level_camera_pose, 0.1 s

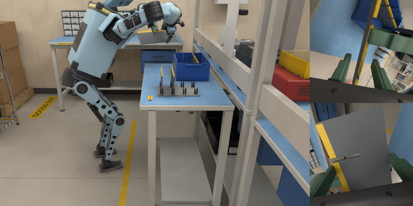R 75 268 1862, -27 71 65, 28 70 -66, 107. L 9 245 1877, 29 70 -65, 27 -71 -65, 42. Base. Camera 1348, 0 40 92, 100 -1 0
R519567716473571565528570434107 L502561719529570435527429435042 B500500500

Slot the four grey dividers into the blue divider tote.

R519567716473571565528570434084 L504565716529570435527429435042
